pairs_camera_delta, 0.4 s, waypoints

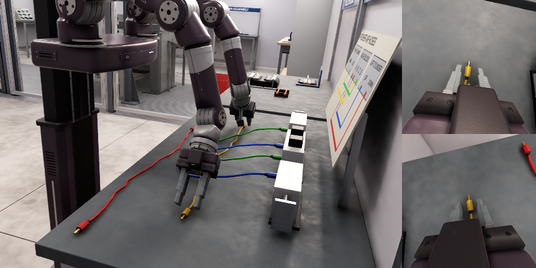R -30 157 795, -25 89 -38, -95 -16 27, 36. L 179 -55 1421, 17 48 86, 94 18 -29, 36. Base. Camera 449, 6 -94 -34

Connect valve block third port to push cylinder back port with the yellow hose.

R: position x=-1 y=+14 z=+4 rotation rx=+0.0 ry=+0.3 rz=+0.0 | L: position x=-1 y=+15 z=+5 rotation rx=-0.2 ry=+0.2 rz=-0.1
